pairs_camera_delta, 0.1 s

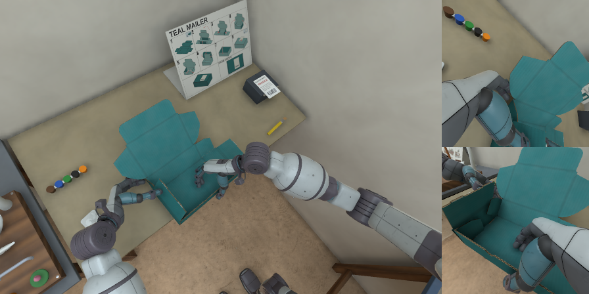R -46 160 938, -25 77 58, -83 -48 29, 67, tips 22 11 153, 30 99 154, 8 99 152. L -255 134 850, 72 -27 63, 69 28 -67, 102, tips 21 2 153, 30 -121 155, 6 -118 154. Base. Camera 950, 16 -40 -90

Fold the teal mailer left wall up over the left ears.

R: position x=+1 y=+8 z=+11 rotation rx=-1.7 ry=+1.5 rz=-1.0 grip=-1 thumb thumb_x=-1 thumb_y=+3 thumb_z=+0 index index_x=+0 index_y=-1 index_z=+0 middle middle_x=-2 middle_y=+1 middle_z=+2 | L: position x=+8 y=-11 z=+8 rotation rx=+5.2 ry=+2.5 rz=-1.8 grip=-16 thumb thumb_x=+1 thumb_y=-12 thumb_z=+1 index index_x=+0 index_y=+0 index_z=+0 middle middle_x=+0 middle_y=+10 middle_z=+0 | base forward=+0 left=+0 turn_left=+0.0
